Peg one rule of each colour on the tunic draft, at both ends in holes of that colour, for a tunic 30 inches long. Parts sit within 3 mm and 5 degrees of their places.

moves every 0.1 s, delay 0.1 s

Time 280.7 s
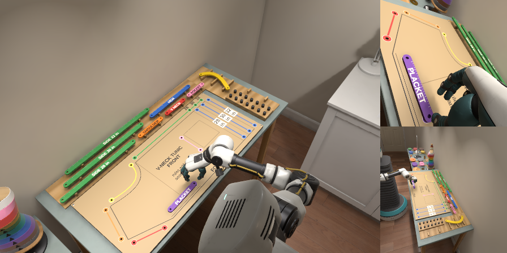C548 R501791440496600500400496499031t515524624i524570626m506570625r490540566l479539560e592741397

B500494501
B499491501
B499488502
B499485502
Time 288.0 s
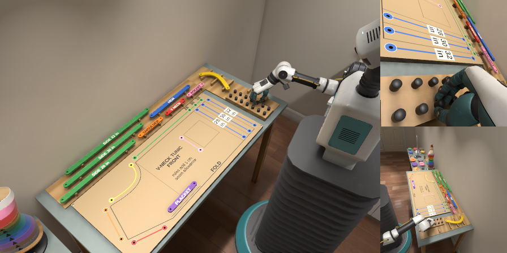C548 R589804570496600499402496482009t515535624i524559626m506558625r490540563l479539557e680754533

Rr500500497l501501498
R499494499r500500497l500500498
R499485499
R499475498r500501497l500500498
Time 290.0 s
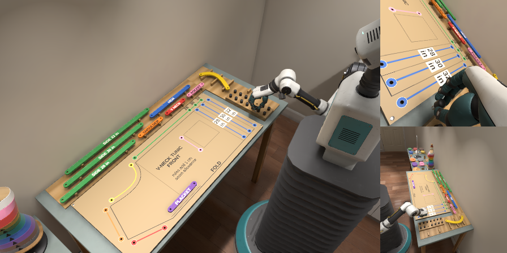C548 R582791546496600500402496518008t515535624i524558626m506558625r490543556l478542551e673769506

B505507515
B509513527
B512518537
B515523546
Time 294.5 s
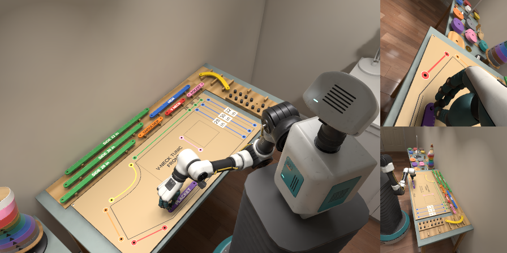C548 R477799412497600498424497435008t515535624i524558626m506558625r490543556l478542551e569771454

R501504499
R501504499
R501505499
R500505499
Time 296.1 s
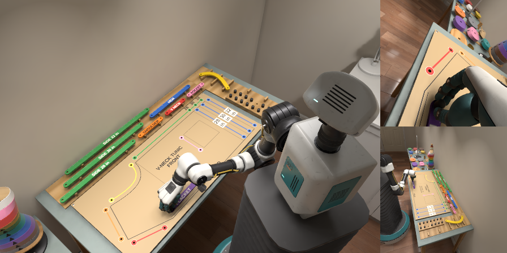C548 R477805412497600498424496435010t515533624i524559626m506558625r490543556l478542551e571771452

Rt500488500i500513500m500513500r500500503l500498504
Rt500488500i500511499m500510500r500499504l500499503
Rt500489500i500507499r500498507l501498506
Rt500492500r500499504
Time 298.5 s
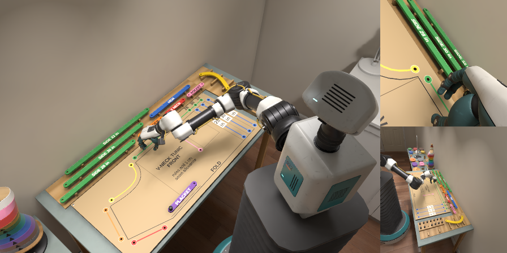C548 R450796487497600500403497524033t515523624i524571625m506571625r490540566l479539560e552730501

R496499559501520500500
R498498559501520500500
R500498555501519500500
R501498550501518500500
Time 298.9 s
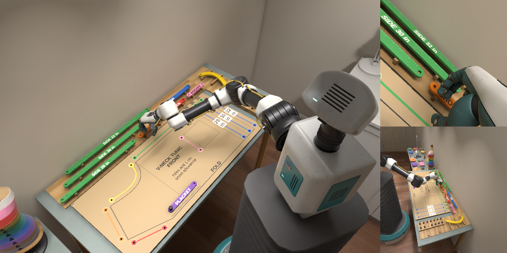C548 R448796508497600501412497547033t515523624i524571625m506571625r490540566l479539560e549725503

R501501537501513500500
R501504523500508500500
R501504510501504500500
hold
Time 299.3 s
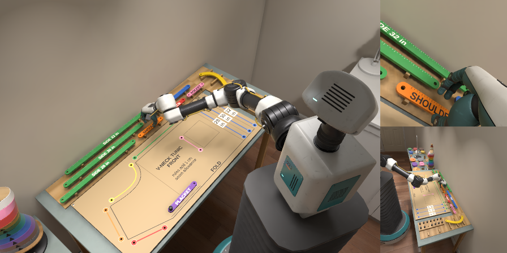C548 R448797525498600501422498563033t515523624i524571625m506571625r490540566l479539560e547728501

hold
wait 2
R501498499
R501497499
hold
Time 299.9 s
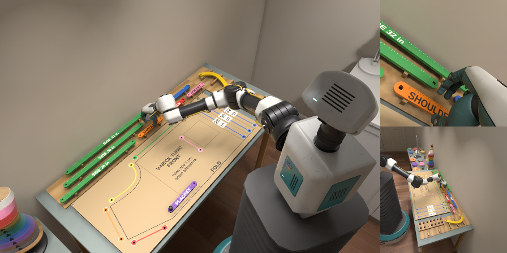C548 R448798525498600502423497564033t515523624i524571625m506571625r490540566l479539560e547729500

hold
hold
R501506500500500501500
R500514500
R501518498
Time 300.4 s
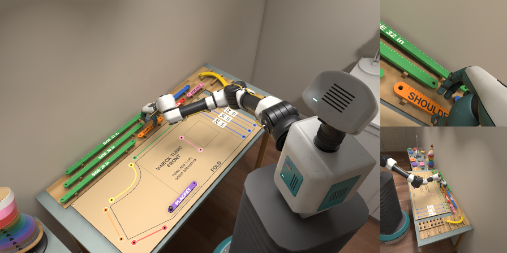C548 R448798526497600502423496564033t515523624i524571625m506571625r490540566l479539560e547730500

R500514497
R501508498
R500502499
R501499500500500500500
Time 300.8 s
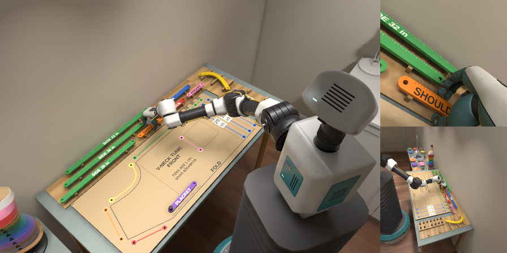C548 R448805525497600502423496564033t515523624i524571625m506571625r490540566l479539560e547737495

hold
R501498499
Rt500505500i500496500m500495500
hold
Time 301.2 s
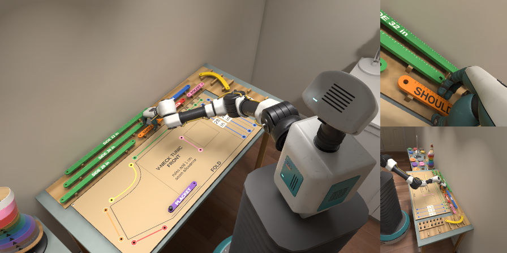C548 R448805525497600502423496564033t515523624i524571625m506571625r490540566l479539560e546737495

Ri500496500m500495500
Rt500504500i500496500m500495500
Rt500504500i500496500m500495500
Rt500501500i500496500m500498500
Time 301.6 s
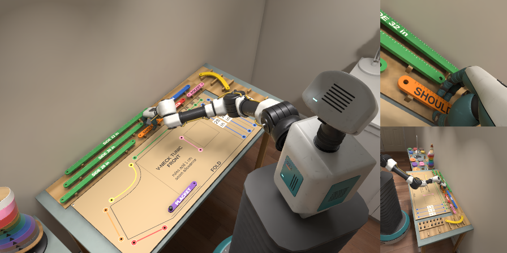C548 R448805525497600502423496564023t515528624i524566625m506565626r490540566l479539560e546737495

Rt500499500i500496500m500501500
Rt500504499i500499500m500497499
Rt501511497i499498499m500495498r500500498l500500498
Rt501516495i499496498m500492497r500500497l501500497
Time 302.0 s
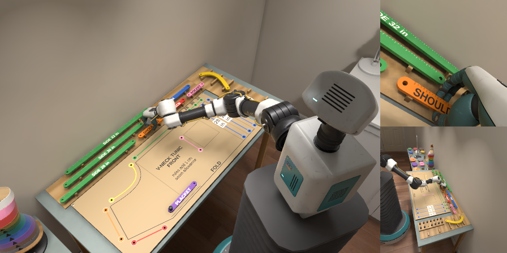C548 R448805525497600502423496564021t515527625i524564626m506564626r490540566l479539560e546737495

Rt501516496i499494498
Rt501514496r500500497l501501497
Rr500500497
Rl500500498
R501492499r500500497l500500498
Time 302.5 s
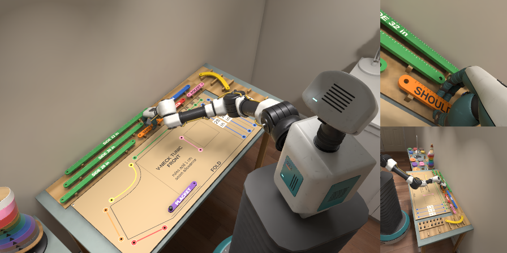C548 R448805525497600502423496564019t515529624i524564625m506564625r490540562l479540556e546737495

R501481499
R499473494500498500500r500501497l500501498
R497471483500496500500
R494478468500492500500r500501498l500501498
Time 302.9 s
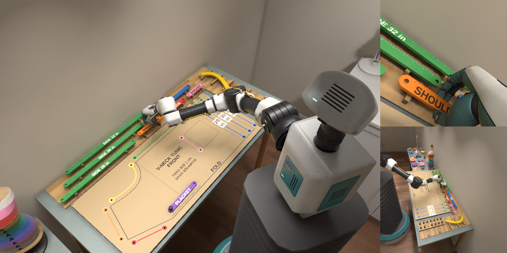C548 R447800525497600502422496563019t515529624i524564625m506564625r490541559l479540554e547731499

R491487454500488500500
R488495445500485500500r499501498l500501498
R487497442500484500500
R487498441500483500500
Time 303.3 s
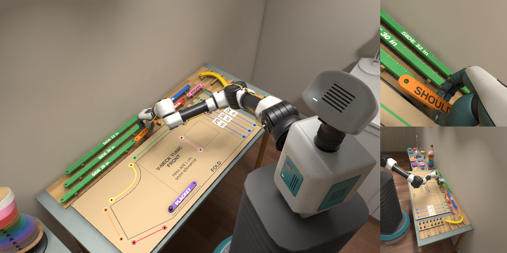C548 R444794509497600502414496551019t515529624i524564625m506564625r490542557l478541552e547730500

R487498442499483500500
R488498443499483500500
R488498443500484500500
R488498443500484500500
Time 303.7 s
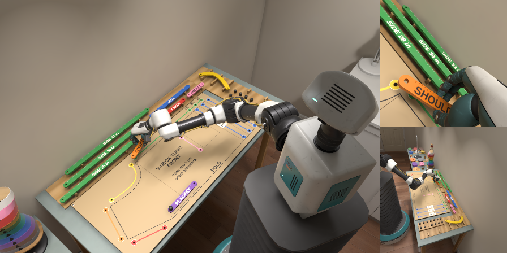C548 R439794486496600501405496530019t515529624i524564625m506564625r490542556l478542551e545743490

R487498442500484500500
R487498443500483500500
R487499442500483501500
R488498443500483501500
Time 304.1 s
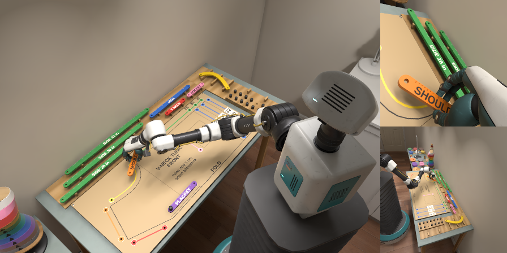C548 R434794464497600500400497508019t515529624i524564625m506564625r490542556l478542551e539754474

R488498443500484500500
R488498444500484500500
R488498443500484500500
R488498444500484500500
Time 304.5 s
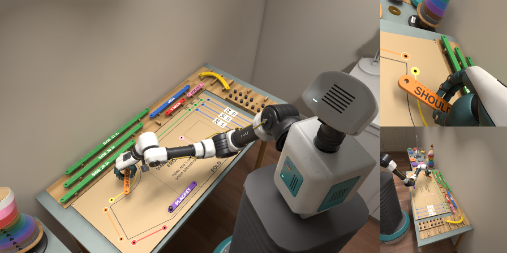C548 R429794441496600499401496485019t515529624i524564625m506564625r490542556l478542551e533760456

R488498443499483500500
R488498444499483500500
R488498443500484501500
R489499446500485501500
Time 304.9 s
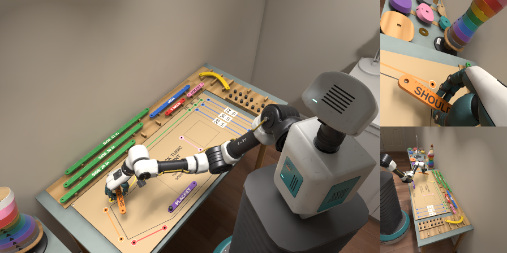C548 R424794419497600498407496463019t515529624i524564625m506564625r490542556l478542551e525760438

R490503449500486501500
R493508462500489500500
R497514478
R500513492
